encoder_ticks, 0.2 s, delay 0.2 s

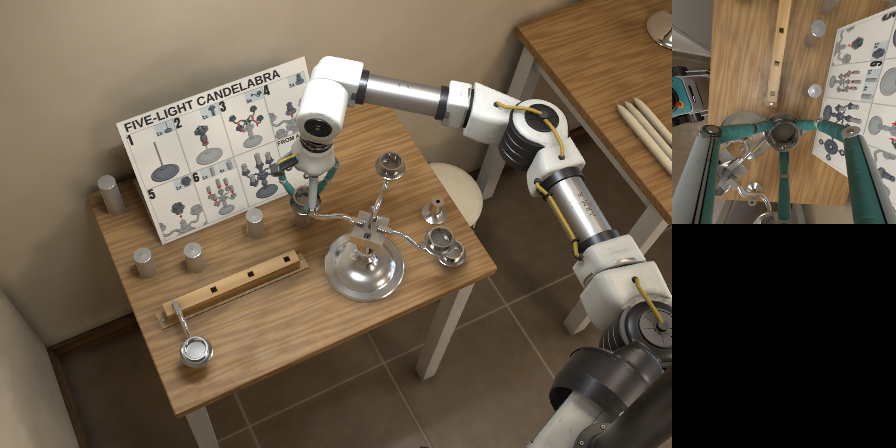R joints 92 33 -87 66 -92 87 -106, 679 -155 217, 9 4 -100, 75 -66 4, 41, tips 0 -26 198, 23 13 199, -24 14 199. Torso joints 360. Base. Camera 100 443 1552, 32 -39 -86, -73 -69 4
3100,2426,1055,2804,1001,3041,843,41,0,-26,198,23,13,199,-24,14,199,360,0,0,2048

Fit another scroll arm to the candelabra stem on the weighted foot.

3109,2429,1059,2810,1003,3047,845,45,0,-29,199,24,15,199,-26,16,200,360,0,0,2048
